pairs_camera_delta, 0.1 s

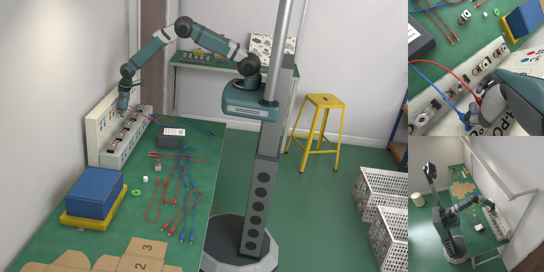R -422 -136 1972, -22 37 90, -16 90 -41, 15, tips 17 26 107, 18 68 108, 6 43 73. Base. Camera 1824, 8 -88 -47

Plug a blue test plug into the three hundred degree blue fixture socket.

position x=+2 y=+0 z=+0 grip=-1 thumb thumb_x=+0 thumb_y=+1 thumb_z=-1 index index_x=+0 index_y=+0 index_z=+0 middle middle_x=+0 middle_y=+0 middle_z=+1 | base forward=+0 left=+0 turn_left=+0.0
